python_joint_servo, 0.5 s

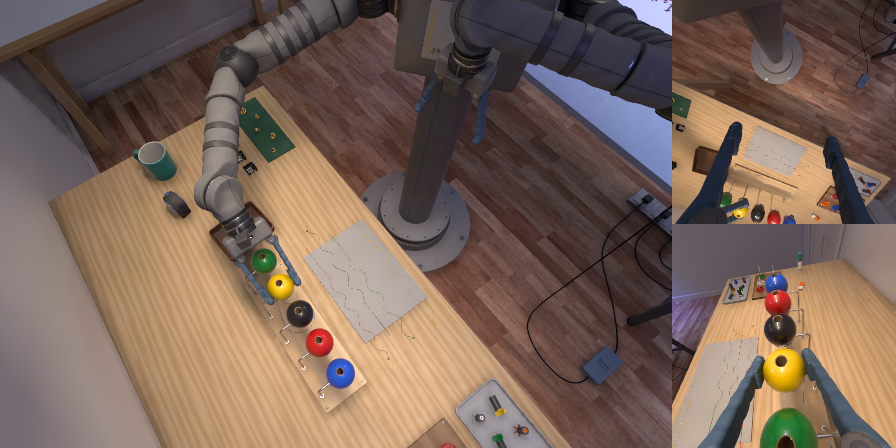R joints 71 49 -74 71 -81 55 -63, 729 -250 163, 46 64 -62, 81 -59 0, 55. L joints 115 21 -81 115 -100 118 -143, 340 12 369, 0 0 -100, 36 93 0, 124. Camera 958 -18 1086, -41 -16 -90, -29 95 -4
right.servo_j([1.236, 0.852, -1.285, 1.241, -1.408, 0.952, -1.098])
right.gripper.move(0.055)
left.servo_j([2.007, 0.363, -1.407, 2.011, -1.754, 2.053, -2.495])
left.gripper.move(0.124)

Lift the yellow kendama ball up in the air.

right.servo_j([1.344, 0.873, -1.289, 1.271, -1.436, 1.045, -1.028])
right.gripper.move(0.040)
